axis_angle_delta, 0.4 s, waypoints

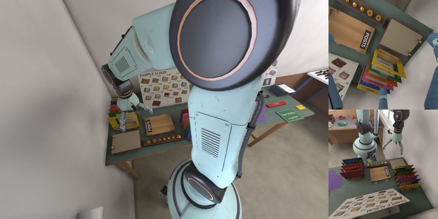R 386 38 276, 0 0 -100, 56 83 0, 142, tips 0 -94 137, 76 44 142, -76 44 142. Base. Head -43 50. Camera 26 157 731, 47 -45 -76, -69 -73 0

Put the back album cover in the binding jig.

position: 1.1 4.1 -9.5; rotation: 0.00 0.00 1.00 1.4; thumb: 0.0 -1.0 -0.5; index: 1.4 0.8 -1.0; middle: -1.4 0.8 -1.0
head: 0.1 0.0
